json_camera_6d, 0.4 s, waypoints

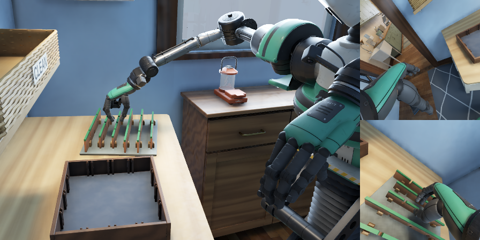R -230 -8 1253, -9 92 38, -99 -6 -8, 17, tips 15 31 124, 23 63 125, 6 63 125, -10 40 66, -21 39 60. L 174 93 517, -4 92 39, 87 -16 46, 96, tips 15 12 123, 21 -106 124, 4 -106 125, -13 -107 122, -28 -104 102. Camera 569, 4 -92 -38
{"right": {"position": [-0.230, -0.008, 1.253], "rotation": [0.048, 0.382, -0.923, -0.995, -0.063, -0.078], "gripper": 0.017, "thumb": [0.015, 0.031, 0.124], "index": [0.023, 0.063, 0.125], "middle": [0.006, 0.063, 0.125], "ring": [-0.010, 0.040, 0.066], "little": [-0.021, 0.039, 0.060]}, "left": {"position": [0.174, 0.093, 0.517], "rotation": [-0.488, -0.362, 0.795, 0.872, -0.158, 0.463], "gripper": 0.096, "thumb": [0.015, 0.012, 0.123], "index": [0.021, -0.106, 0.124], "middle": [0.004, -0.106, 0.125], "ring": [-0.013, -0.107, 0.122], "little": [-0.028, -0.104, 0.102]}}

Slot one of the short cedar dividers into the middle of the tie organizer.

{"right": {"position": [-0.239, 0.015, 1.269], "rotation": [0.060, 0.384, -0.921, -0.994, -0.062, -0.090], "gripper": 0.018, "thumb": [0.015, 0.030, 0.125], "index": [0.023, 0.063, 0.125], "middle": [0.006, 0.063, 0.125], "ring": [-0.010, 0.040, 0.066], "little": [-0.021, 0.039, 0.060]}, "left": {"position": [0.174, 0.093, 0.517], "rotation": [-0.488, -0.354, 0.798, 0.872, -0.155, 0.465], "gripper": 0.096, "thumb": [0.015, 0.012, 0.123], "index": [0.021, -0.106, 0.124], "middle": [0.004, -0.106, 0.125], "ring": [-0.013, -0.107, 0.122], "little": [-0.028, -0.104, 0.102]}}
